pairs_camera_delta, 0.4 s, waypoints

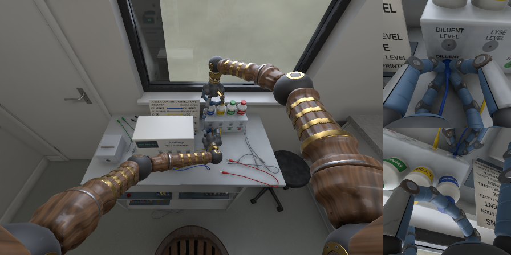R 133 -153 1019, 2 62 78, -91 -32 27, 0, tips 0 -11 153, 134 0 167, 0 5 152, -131 0 169. L 133 33 1104, 0 -46 89, 67 -66 -34, 16, tips 0 20 175, 17 -2 175, -1 -15 174, -16 1 174. Base. Head 0 50. Camera 1743, 0 -64 -77

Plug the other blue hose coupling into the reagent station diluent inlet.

R: position x=-2 y=+9 z=+10 rotation rx=-0.3 ry=-0.1 rz=-0.1 grip=+40 thumb thumb_x=+0 thumb_y=-18 thumb_z=+14 index index_x=+7 index_y=+0 index_z=-5 middle middle_x=+0 middle_y=+28 middle_z=+17 ring ring_x=-15 ring_y=+0 ring_z=-12 | L: position x=+1 y=+3 z=-3 rotation rx=-0.3 ry=+0.0 rz=+0.0 grip=+42 thumb thumb_x=+0 thumb_y=+19 thumb_z=+3 index index_x=+21 index_y=+2 index_z=+4 middle middle_x=+2 middle_y=-24 middle_z=+4 ring ring_x=-33 ring_y=-1 ring_z=+4 | base forward=+0 left=+0 turn_left=+0.0
